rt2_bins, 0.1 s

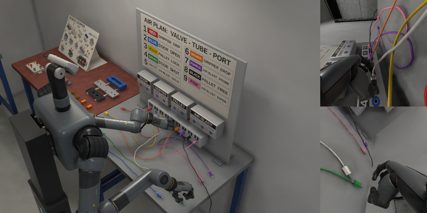R 394 -419 54, 1 -29 -96, 98 -19 7, 8, tips 18 29 107, 25 64 109, 6 44 75, -13 40 67. L 656 11 84, 84 5 -53, -17 97 -19, 2, tips 18 -32 108, 25 -56 109, 6 -45 63, -14 -43 56. Base. Camera -333 -1164 1485, 47 61 -63, 79 -61 0

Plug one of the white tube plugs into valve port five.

0 128 128 128 128 128 128 234 128 128 128 128 128 128 128 128 128 128 128 128 126 128 128 128 128 128 255 127 131 130 128 125 131 128 128 128 128 128 128 128 128 128
